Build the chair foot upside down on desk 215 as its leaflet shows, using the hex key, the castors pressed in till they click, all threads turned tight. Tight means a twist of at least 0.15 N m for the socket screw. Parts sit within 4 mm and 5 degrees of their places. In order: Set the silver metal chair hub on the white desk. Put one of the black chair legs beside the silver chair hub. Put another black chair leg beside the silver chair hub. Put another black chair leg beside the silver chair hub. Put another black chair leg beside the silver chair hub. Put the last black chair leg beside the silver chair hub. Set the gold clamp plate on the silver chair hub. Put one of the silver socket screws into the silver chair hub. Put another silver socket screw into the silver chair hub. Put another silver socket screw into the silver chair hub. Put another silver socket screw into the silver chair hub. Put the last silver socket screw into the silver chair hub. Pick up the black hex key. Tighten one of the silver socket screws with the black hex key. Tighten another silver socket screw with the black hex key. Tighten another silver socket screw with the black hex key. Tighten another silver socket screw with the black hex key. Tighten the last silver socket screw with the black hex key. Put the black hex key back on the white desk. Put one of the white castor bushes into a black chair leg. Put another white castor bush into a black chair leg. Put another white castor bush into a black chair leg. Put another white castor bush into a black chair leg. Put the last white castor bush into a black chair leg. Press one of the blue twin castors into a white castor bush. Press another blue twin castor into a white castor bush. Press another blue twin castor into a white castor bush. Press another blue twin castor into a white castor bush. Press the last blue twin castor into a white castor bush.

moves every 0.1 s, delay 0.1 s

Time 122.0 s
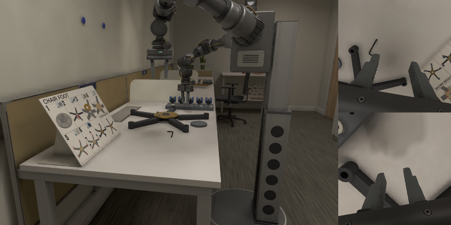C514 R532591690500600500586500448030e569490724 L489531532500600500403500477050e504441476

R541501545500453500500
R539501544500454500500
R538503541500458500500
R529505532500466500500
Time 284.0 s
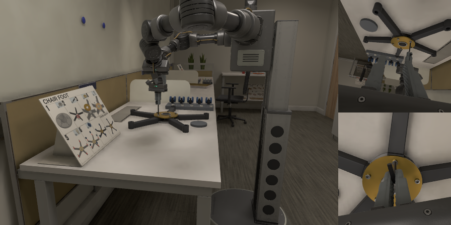C514 R483582625499600499417500556005e521482664 L490536537517571569403500524030e521473442

R498501503500568500500
R499501503500568500500
R500501503500567501500e502510504
R500501503500566501500e500505501
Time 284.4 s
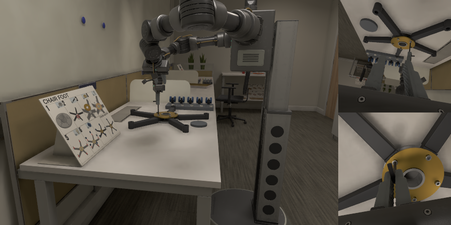C514 R482582626499600500490500600005e522489665 L490537537517571569403500524030e521472442

R500501503500567500500e500500500
R501501503500568500500e499498499
R501501503500567500500e498497498
R502501502501567500500e499491497
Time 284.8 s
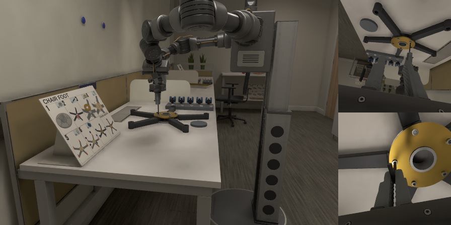C514 R482582627499600501570500571005e522489666 L490537537517571569403500524030e521473442

R502501502501567500500e499494497
R502501501501567500500e499497498
R502501501500567500500e499497499
R502501501500567500500
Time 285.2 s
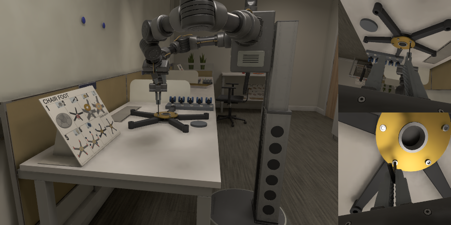C514 R483582627500600501600500493005e522488665 L490537537517571569403500524030e521473442

R502501500501568500500e501502500
R502501500500568500500e499500500
R502501499500566500500e499498499
R501501499500557500500e500500500
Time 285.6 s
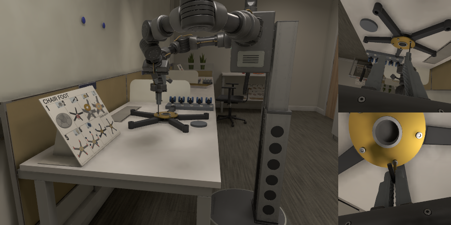C514 R484582627501600500558500419005e522488665 L490537537517571569403500524030e521473442

R501501499500546500500e500500500
R501497500500527500500
R500493500500510500500
R500492501500490499500
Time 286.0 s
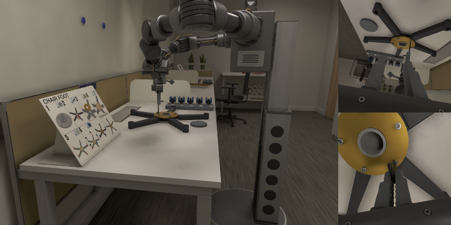C514 R484582626501600500509500400005e522487666 L490537537517571569403500524030e521473442

R500494501500474499500
R500497501500456500500
R499498502500443500500
R499498502500435500500
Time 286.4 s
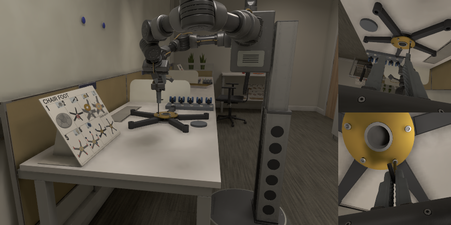C514 R484579627501600500546500411005e522484665 L490536537517571569403500524030e521473442

R498498502500433500500
R498497501500432500500
R498497500500433500500e498482491
R498498500500432500500
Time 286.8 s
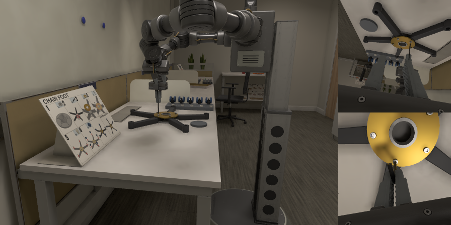C514 R483579627501600501598499478005e521479663 L490536537517571569403500524030e521473442

R497498500500433501500e499486495
R498498499500432500500e499494500
R498497499500432500500e500496499
R499498499500432500500e500497500
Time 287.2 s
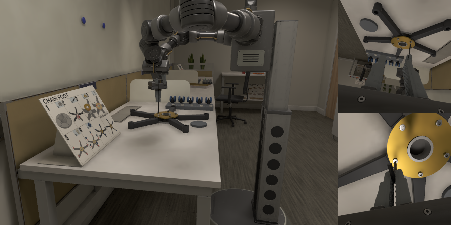C514 R482578627500600501579500561005e521474661 L490536537517571569403500524030e521473442

R499498498500433500500e500496499
R499497497500433500500e500496499
R500499498500433500500e500498499
R500497498500432500500e501498503
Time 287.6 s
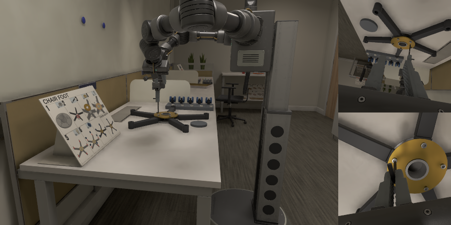C514 R482577626499600501504499600005e521473660 L490537537517571569403500524030e521473442

R501498498500432500500e501498503
R502498498500433500500e501498502
R502496498500433500500e500497500
R503498499500432500500e500499501
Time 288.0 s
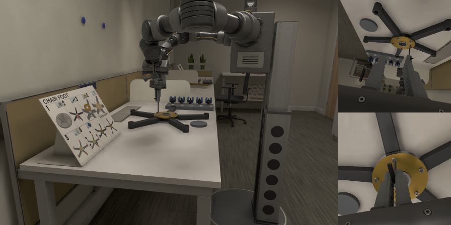C514 R482576625499600499425499567005e521472661 L490536537517571569403500524030e521474442

R502498499500432500500e500498500
R503499500500433500500e500499500
R502497500500435500500e500498499
R502498501500442499500
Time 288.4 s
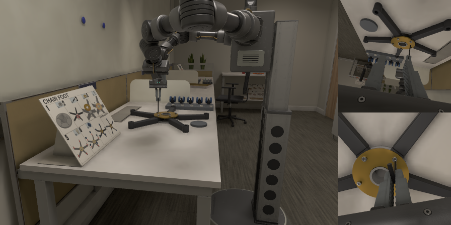C514 R483576625500600499401499485005e521471661 L490536537517571569403500524030e521473442

R502500501500454499500
R501499501500472500500
R501499500500488500500
hold
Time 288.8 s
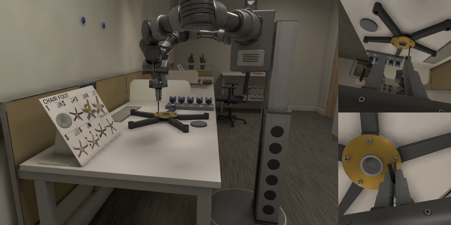C514 R484576625501600499422500437005e521469660 L490537537517571569403500524030e520473442

hold
hold
R500508500500502500500
R500515499500503500500
R500515500
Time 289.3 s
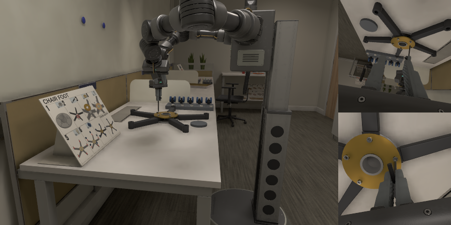C514 R484576625501600499422500437005e521469659 L490536537517571569403500524030e521472442

R500509500
R500504500
R500503500
R500504500
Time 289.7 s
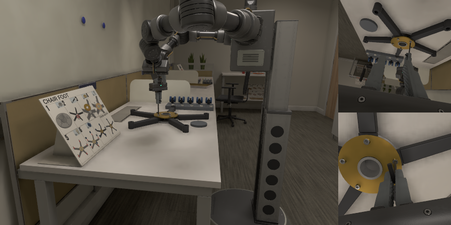C514 R484580625501600499421500438005e520472659 L490537537517571569403500524030e521472442

R500505500
hold
hold
hold
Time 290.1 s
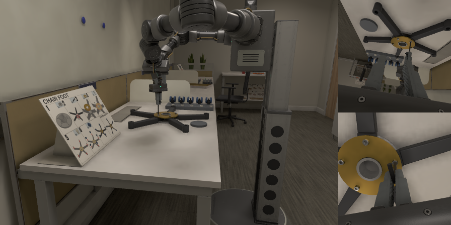C514 R484582625501600499421500438005e520474658 L490536537517571569403500524030e521472442

R500501500500513500500
R500501500500527500500
R499501500500545500500
R498501500500557500500
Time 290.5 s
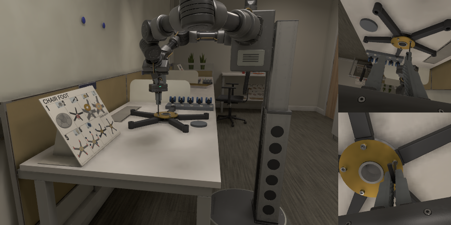C514 R483582625501600499410500457005e520475659 L490537537517571569403500524030e521473442

R498501500500565500500
R498501501500567501500
R498501502499567501500
R498501502499568501500
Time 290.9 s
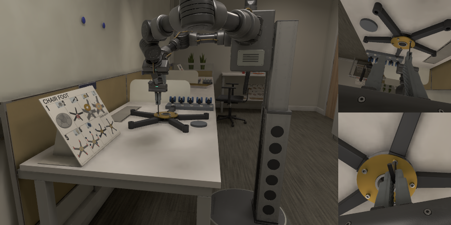C514 R483582625499600499407500536005e521481662 L490537537517571569403500524030e521473442

R498501502499568500500
R498501502500567500500
R499501503500568500500
R499501503500568500500e502511503
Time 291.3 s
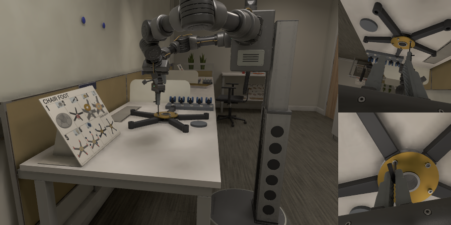C514 R482582626499600500468500595005e522487665 L490536537517571569403500524030e521473442

R500501503500567501500e500505501
R500501503500567500500e500500500
R501501503500568500500e499500499
R501501503500567500500e499500499
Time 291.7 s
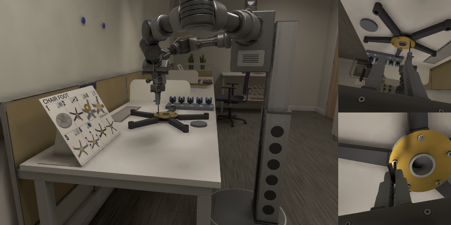C514 R482582626499600500553500585005e522490666 L490536537517571569403500524030e521473442

R502501502501567500500e500499499
R502501502501567500500e499498498
R502501501501567500500e498493496
R502501501500567500500e498491497
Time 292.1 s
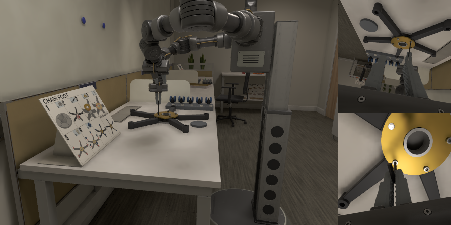C514 R483582627500600501599500514005e522489666 L490537537517571569403500524030e521473442

R502501501501567500500e499495497
R502501500500568500500e499499499
R502501500500568500500e499502500
R502501499500566500500e500501500
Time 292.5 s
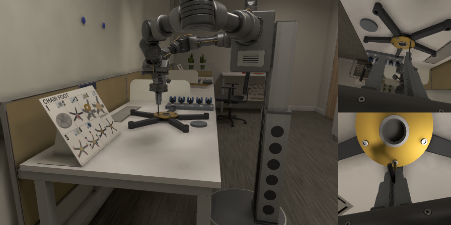C514 R484582627501600501574500433005e522487665 L490537537517571569403500524030e521473442

R501501499500557500500e500501500
R501500499500546500500e499499499
R501497500500527500500
R500493500500510499500
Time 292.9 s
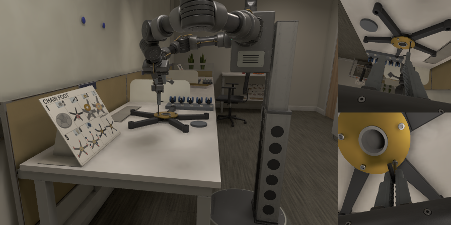C514 R484582626501600500514500401005e522488665 L490537537517571569403500524030e521473442

R500492501500491499500
R500494501501475500500
R500497501500456500500
R499498502500442500500
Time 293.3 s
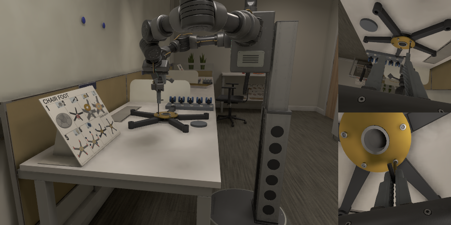C514 R484580626501600501529500404005e522485665 L490536537517571569403500524030e521473442

R498498502500435500500
R499498501500433500500
R498497501500433500500e497481493
R498497501500433500500
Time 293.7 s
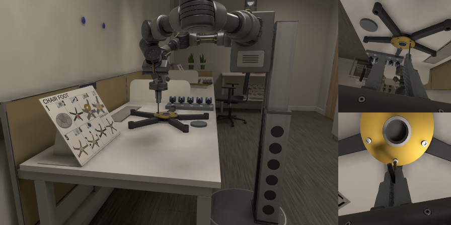C514 R484579627501600501591500458005e521480664 L490537537517571569403500524030e521473442

R497497501500433500500
R498498500500432500500e499488496
R498498499500432500500e500496498
R498498499500433500500
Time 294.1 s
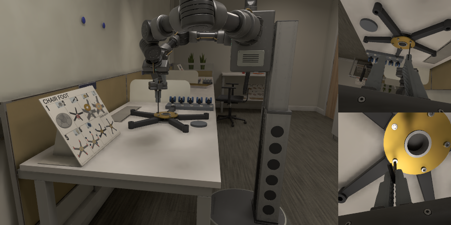C514 R483578627500600501590500543005e521474661 L490536537517571569403500524030e521473442

R499498498500433500500e500497500
R499497498500434500500e500498502
R500498497500434500500e500500504
R500498498500433500500e500497500
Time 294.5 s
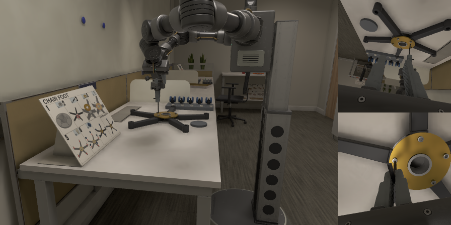C514 R482577626499600501526500597005e521473661 L490536537517571569403500524030e521473442

R500499498500432500500e500498501
R500498498500433500500e500498500
R501498498500432500500e501498502
R502497498500432500500e501497502
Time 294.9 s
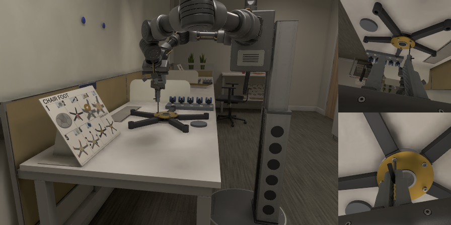C514 R482577625499600499442500582005e521473661 L490536537517571569403500524030e521473442

R503498499500432500500e500496500
R503496499500432500500e500497500
R503498500500433500500e500499500
R503499500500435500500e500500499
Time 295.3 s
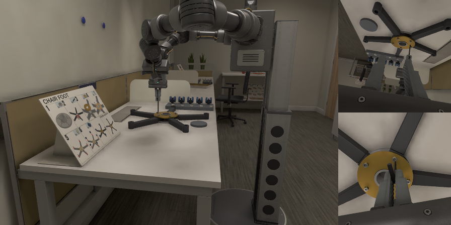C514 R483576625500600499400500507005e521471661 L490536537517571569403500524030e521472442

R501497501500442500500
R501499501500453500500
R502500501500472500500
R501499500500488500500
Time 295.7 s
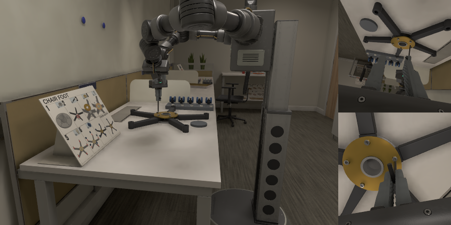C514 R484576625500600499420500441005e521469660 L490537537517571569403500524030e520472442

R500499500
hold
hold
R500508500500501500500
R500515499
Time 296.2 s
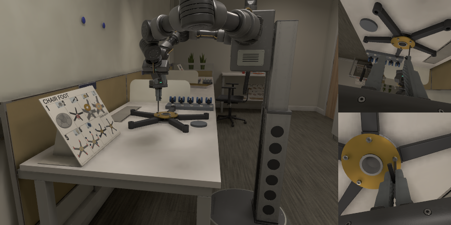C514 R484576625501600499423500436005e521468660 L490537537517571569403500524030e520472442

R500515500
R500509500
R500504501
R501503500
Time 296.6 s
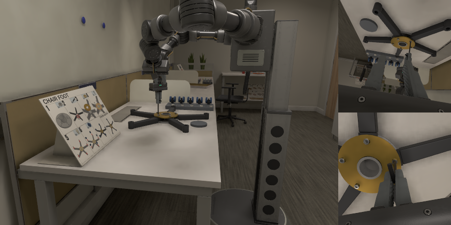C514 R483580625501600499422500437005e520472659 L490537537517571569403500524030e520472442

R500504500
R500505500
hold
R500502500
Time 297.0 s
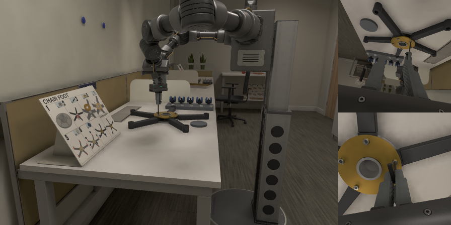C514 R484582625501600499422500437005e520473658 L490536537517571569403500524030e520472442

hold
hold
R500501500500512500500
R499501500500525500500
R498501499500543500500
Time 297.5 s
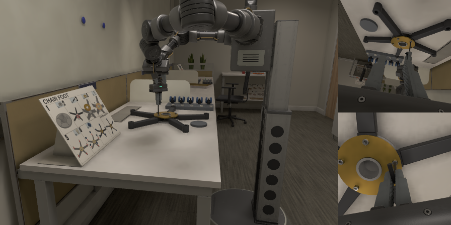C514 R484582625501600499420500440005e520474658 L490536537517571569403500524030e521472442

R498501499500555500500
R497501500499563500500
R497501500499565501500
R497501501499565501500
